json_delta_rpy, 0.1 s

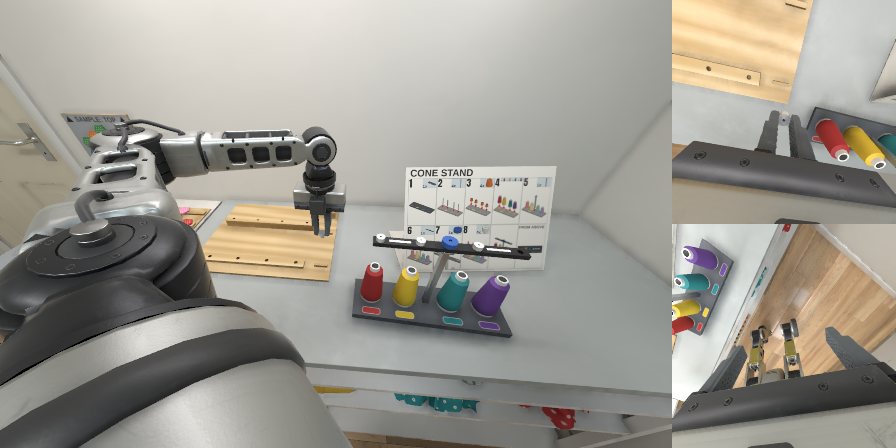R 374 -152 364, 0 0 -100, 0 -100 0, 110. L 350 416 165, 0 1 -100, 68 -73 0, 16. Base. Head 49 38. Camera 96 66 521, 51 60 -62, 76 -65 0

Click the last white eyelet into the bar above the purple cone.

{"left": {"position": {"x": 11.6, "y": -18.6, "z": 10.0}, "grip": 0.00}}
